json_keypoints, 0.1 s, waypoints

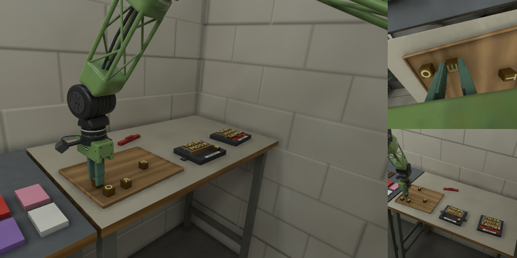R 964 249 17, 0 0 -100, 100 5 0, 24. Base. Camera 370 531 395, 62 -72 -30, -74 -67 8
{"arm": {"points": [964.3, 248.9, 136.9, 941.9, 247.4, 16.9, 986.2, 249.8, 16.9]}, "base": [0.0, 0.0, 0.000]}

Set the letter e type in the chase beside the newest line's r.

{"arm": {"points": [963.6, 247.9, 152.9, 947.3, 246.9, 32.9, 979.8, 248.6, 32.9]}, "base": [0.1, 0.1, 0.000]}
